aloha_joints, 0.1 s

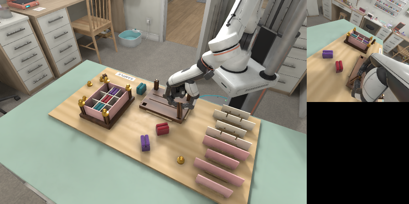R joints -38 13 106 -53 64 92, 563 280 78, 3 22 -98, 67 -73 -14, 3, tips 25 49 154, 26 82 156, 9 64 89, -14 61 80, -30 57 77. Torso joints 393. Camera 853 740 632, -25 -67 -70, -94 35 1
[-0.666, 0.232, 1.856, -0.920, 1.118, 1.598, 0.03, 0.025, 0.049, 0.154, 0.026, 0.082, 0.156, 0.009, 0.064, 0.089, -0.014, 0.061, 0.080, -0.030, 0.057, 0.077, 0.393]

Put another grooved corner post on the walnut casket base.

[-0.668, 0.235, 1.854, -0.925, 1.123, 1.600, 0.00, 0.026, 0.058, 0.150, 0.027, 0.071, 0.151, 0.009, 0.064, 0.089, -0.015, 0.061, 0.079, -0.029, 0.057, 0.078, 0.393]
